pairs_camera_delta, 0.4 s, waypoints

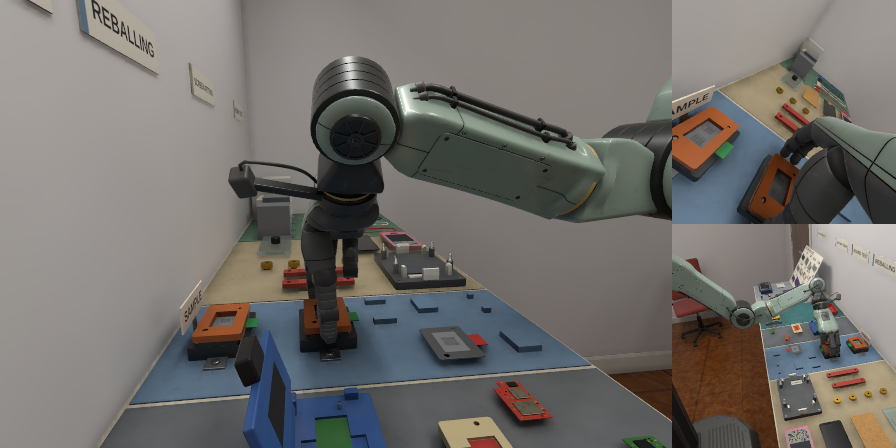R -15 107 461, 2 98 20, -11 -20 97, 91, tips 20 0 149, 31 111 150, 8 111 150, -13 50 71. Base. Camera 234, -2 -98 -20

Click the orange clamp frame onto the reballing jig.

position x=+1 y=-13 z=-1 grip=-1 thumb thumb_x=+0 thumb_y=+1 thumb_z=+0 index index_x=+0 index_y=+0 index_z=+0 middle middle_x=+0 middle_y=-1 middle_z=+0 ring ring_x=+0 ring_y=-1 ring_z=+8 | base forward=+0 left=+0 turn_left=+0.0
